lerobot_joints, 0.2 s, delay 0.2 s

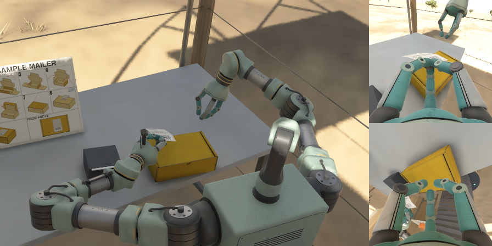R joints 91 28 -76 61 -113 110 -29, 627 -146 185, 0 39 -92, -88 -44 -18, 16, tips 0 -15 147, 14 8 147, -14 8 146. L joints 73 55 -92 125 -11 -27 -135, 535 69 186, 65 -75 -12, -56 -59 58, 0, tips 0 8 145, 6 -2 145, -6 -4 147. Torso joints 311. Base. Camera -630 634 1291, 69 -39 -62, -40 -91 12
{"right_j1.pos": 90.6, "right_j2.pos": 27.5, "right_j3.pos": -75.5, "right_j4.pos": 61.1, "right_j5.pos": -113.3, "right_j6.pos": 109.7, "right_j7.pos": -28.8, "right_grip.pos": 11, "right_thumb_x.pos": 0.0, "right_thumb_y.pos": -15.3, "right_thumb_z.pos": 146.8, "right_index_x.pos": 14.1, "right_index_y.pos": 8.3, "right_index_z.pos": 146.7, "right_middle_x.pos": -14.5, "right_middle_y.pos": 8.0, "right_middle_z.pos": 146.4, "left_j1.pos": 72.6, "left_j2.pos": 54.7, "left_j3.pos": -92.4, "left_j4.pos": 125.4, "left_j5.pos": -11.2, "left_j6.pos": -26.5, "left_j7.pos": -134.6, "left_grip.pos": 0, "left_thumb_x.pos": 0.0, "left_thumb_y.pos": 7.7, "left_thumb_z.pos": 145.3, "left_index_x.pos": 5.8, "left_index_y.pos": -1.7, "left_index_z.pos": 145.3, "left_middle_x.pos": -6.5, "left_middle_y.pos": -3.9, "left_middle_z.pos": 146.6, "t1.pos": 310.7, "forward.pos": 0.0, "left.pos": 0.0, "turn_left.pos": 0.0}

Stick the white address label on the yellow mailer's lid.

{"right_j1.pos": 89.8, "right_j2.pos": 22.5, "right_j3.pos": -74.0, "right_j4.pos": 58.1, "right_j5.pos": -112.8, "right_j6.pos": 106.6, "right_j7.pos": -26.0, "right_grip.pos": 4, "right_thumb_x.pos": 0.0, "right_thumb_y.pos": -10.9, "right_thumb_z.pos": 145.8, "right_index_x.pos": 8.6, "right_index_y.pos": 5.3, "right_index_z.pos": 145.1, "right_middle_x.pos": -8.9, "right_middle_y.pos": 5.4, "right_middle_z.pos": 144.8, "left_j1.pos": 84.7, "left_j2.pos": 37.9, "left_j3.pos": -101.0, "left_j4.pos": 123.2, "left_j5.pos": 11.6, "left_j6.pos": -43.6, "left_j7.pos": -132.5, "left_grip.pos": 0, "left_thumb_x.pos": 0.0, "left_thumb_y.pos": -1.0, "left_thumb_z.pos": 140.5, "left_index_x.pos": -6.3, "left_index_y.pos": 4.0, "left_index_z.pos": 137.4, "left_middle_x.pos": 6.7, "left_middle_y.pos": 4.8, "left_middle_z.pos": 137.7, "t1.pos": 310.8, "forward.pos": 0.1, "left.pos": 0.0, "turn_left.pos": 0.0}
